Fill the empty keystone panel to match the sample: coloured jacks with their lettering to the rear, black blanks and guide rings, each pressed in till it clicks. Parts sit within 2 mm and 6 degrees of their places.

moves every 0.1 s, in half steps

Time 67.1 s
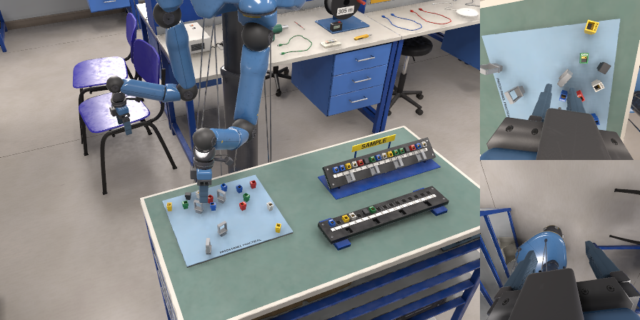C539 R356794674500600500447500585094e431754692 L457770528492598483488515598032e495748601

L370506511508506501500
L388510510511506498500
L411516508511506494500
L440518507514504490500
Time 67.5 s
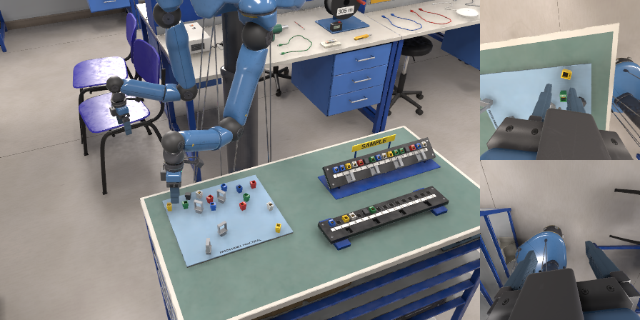C539 R355794674500600500447500585094e431754692 L433773530494599491492509599032e483742594

L464514506518502489500
L485508503514500492500
L496502501505500497500
L500500502
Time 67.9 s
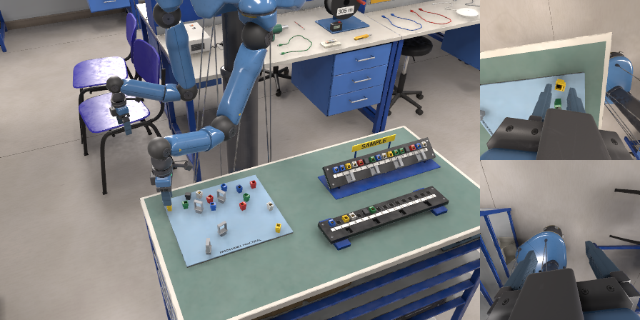C539 R356794674500600500447500585094e431754691 L428775531500600500493500600032e477738590

hold
hold
hold
L500516500
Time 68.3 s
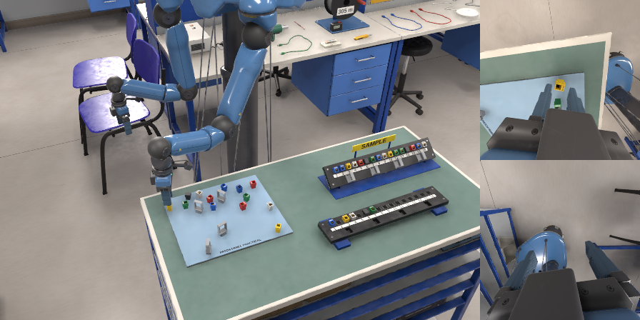C539 R356794674500600500447500585094e431754692 L428775531500600500493500600032e477738590

L502528500500502500500
L502530500
L502526500
L500518500
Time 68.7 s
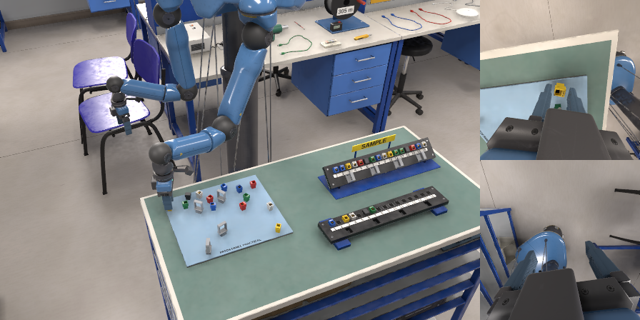C539 R356794674500600500447500585094e431754691 L428781531500600500494500600032e478739591

L500510500500500500468
hold
hold
hold
